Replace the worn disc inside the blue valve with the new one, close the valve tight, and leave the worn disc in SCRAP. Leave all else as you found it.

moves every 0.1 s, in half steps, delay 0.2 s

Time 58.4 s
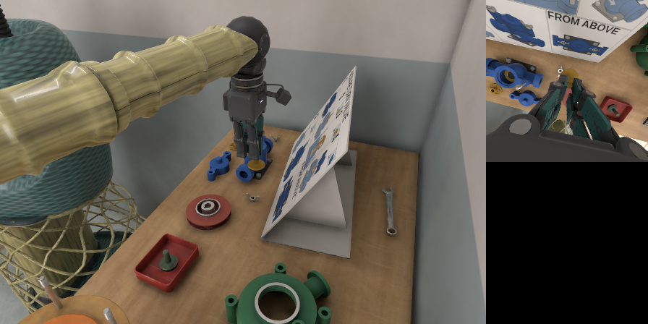C535 R499599406500600499461499408011e427539306

R499500612
R499500612503502500500e556492577
R502504606
R501526581500502500500
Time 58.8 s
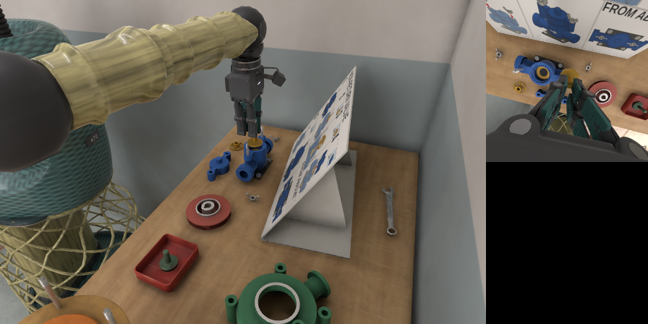C535 R499599430500600499460499409011e440534323

R499544548
R499550521501502499500
R500542506
R501524499
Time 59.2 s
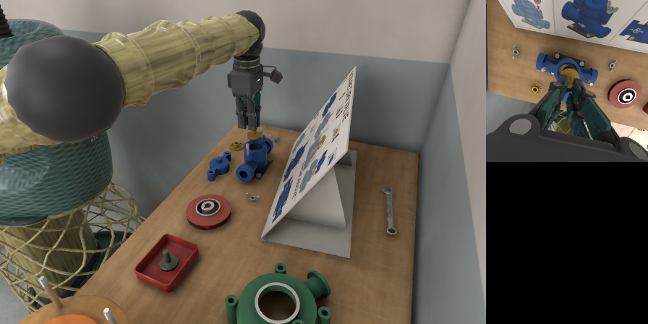C535 R499606445500600499458499409011e449534336

hold
R499498499
hold
hold
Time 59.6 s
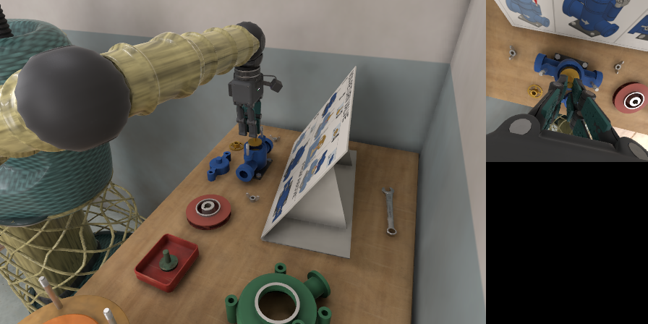C535 R499611445500600500458500409011e451537336

hold
hold
R500500500
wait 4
R500502500
R500506500
R499508501
R500510503
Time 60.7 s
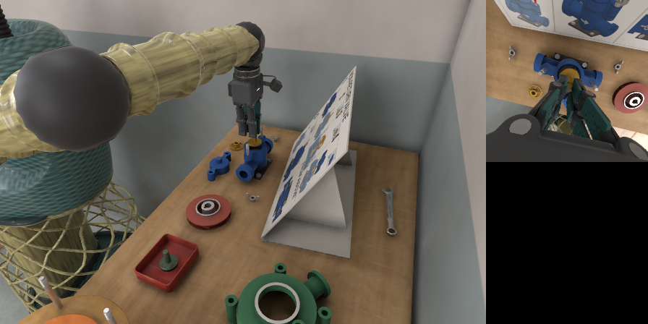C535 R499611445500600500458500409011e451537336

R501510501
R500510500
R500510500
R500510500
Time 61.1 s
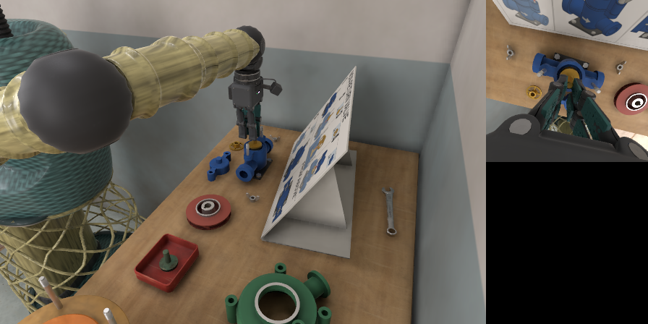C535 R499613445500600500458500409011e451538336

R499510501
R499510501
R500510500
R500512500
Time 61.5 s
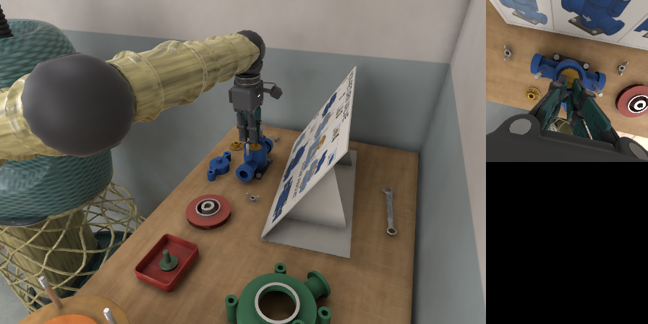C535 R499615445500600500458500409011e452539336

R500512500
R499510501
R499508501
hold
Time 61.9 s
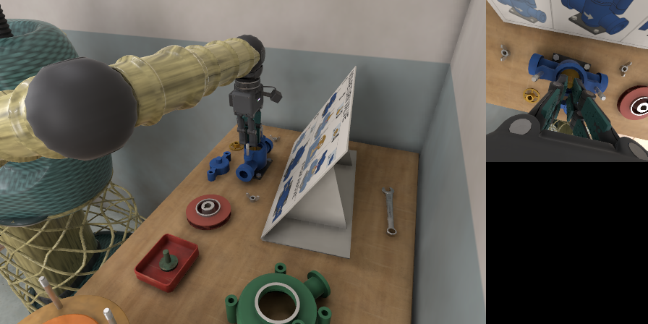C535 R499618445500600500458500409011e452540336

R500500500500500500500
hold
hold
hold
hold
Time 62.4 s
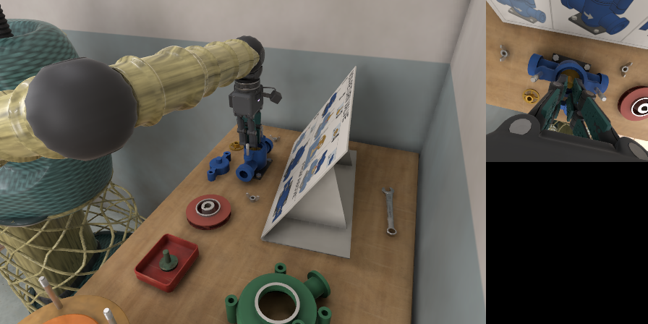C535 R499618445501600500458500409011e452540336

hold
R499500501500500500513
hold
hold
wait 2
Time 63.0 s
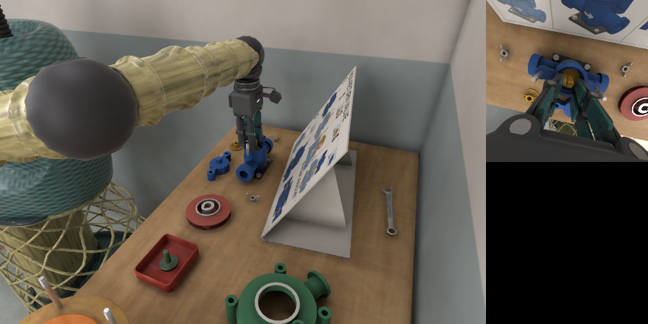C535 R499618445501600500458500409024e452540336

R500490500
R500474500
R499454504
R496442507501500501503
R488448530
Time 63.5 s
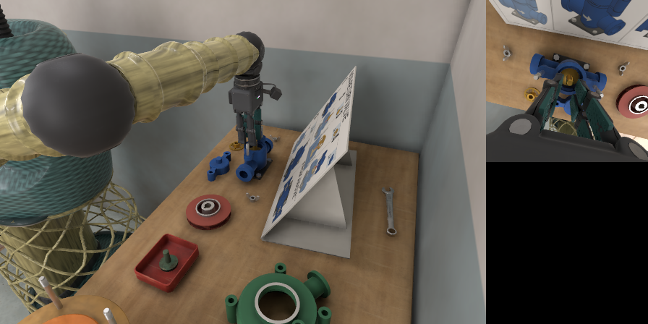C535 R499615445501600500458500409024e452539336

R476466560499500501504
R467488587
R461504600500500500504
R463528589
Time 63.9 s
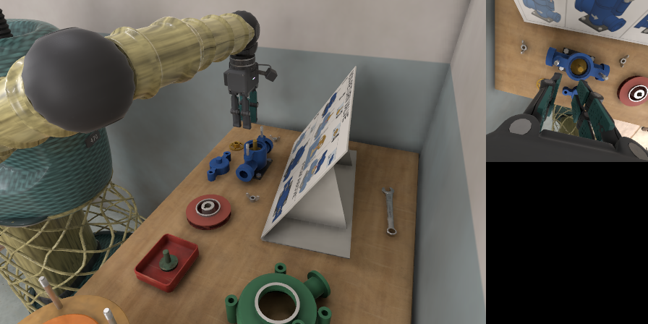C535 R495605454500600500458500409030e452533341

R473556570500500500505
R483584547
R491596524501500501505
R496584504
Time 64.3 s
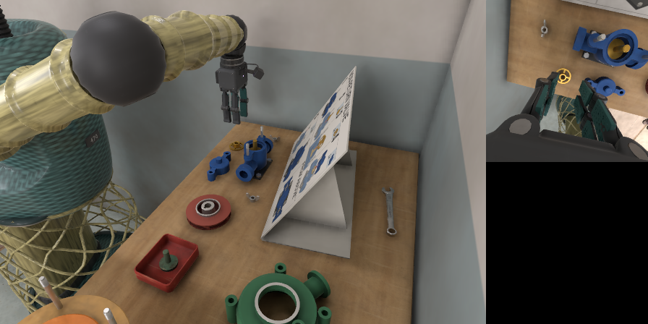C535 R489614472500600499458499409039e458533356

R499560499501500499500
R499534499
hold
hold
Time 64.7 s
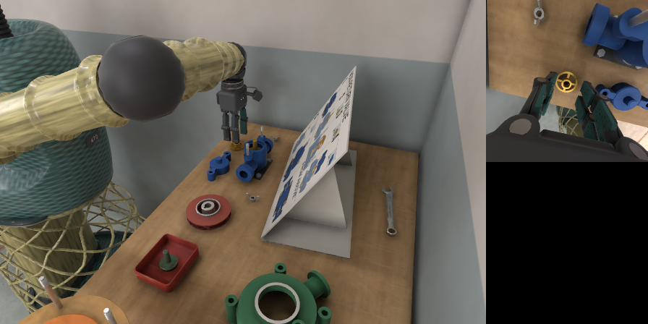C535 R488630473500600500458500409044e463541360

R500500500500500500494
R501502501
R501508501
R501510499
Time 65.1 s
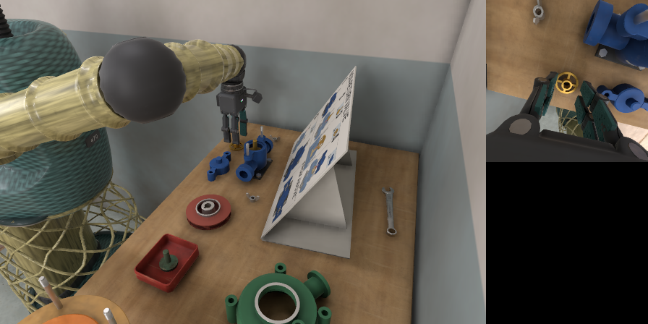C535 R488631473500600500458500409039e463541360

R500512500
R500512500
R500512500
R500510500
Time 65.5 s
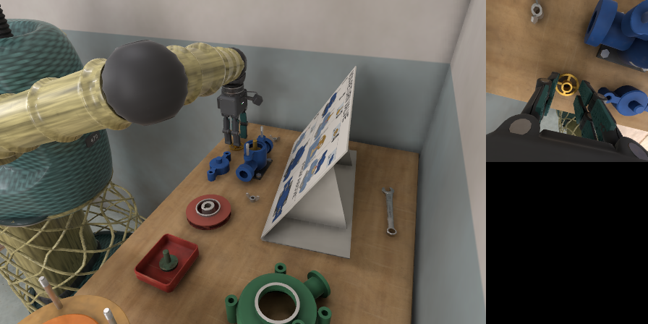C535 R488633473500600500458500409038e464542360

R500510500
R500512500
R499510501
hold
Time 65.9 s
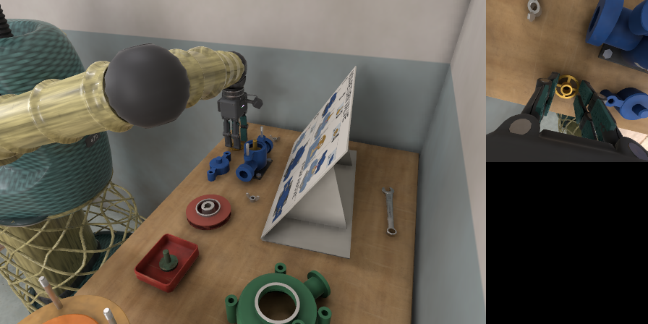C535 R488635473500600500458500409038e464544360

hold
R500500500500502500462
hold
hold
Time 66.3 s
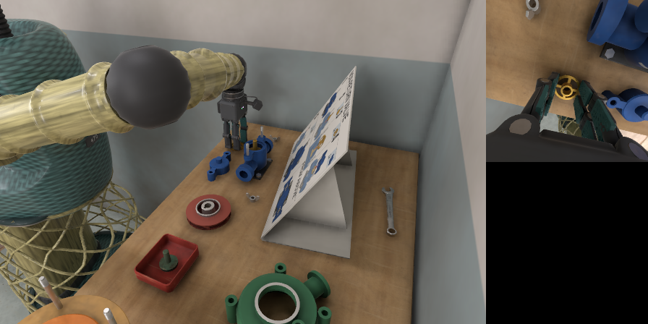C535 R488636473500600500458500409038e465544361

hold
hold
hold
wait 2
R500482500
